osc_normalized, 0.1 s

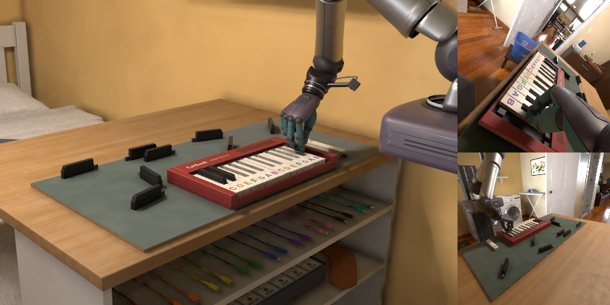R 444 -9 54, 1 1 -100, 0 100 1, 0, tips 14 41 125, 23 46 124, 6 49 124, -10 40 60, -21 39 55. Base. Camera -355 1107 496, 65 -69 -32, -72 -69 3

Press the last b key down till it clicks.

[0.001, 0.004, 0.007, 0.000, 0.000, 0.000, 1.00, 0.000, 0.000, 0.000, 0.000, 0.000, 0.000, 0.000, 0.000, 0.000, 0.000, 0.006, -0.008, 0.000, 0.000, 0.000, 0.000, 0.000, 0.000]
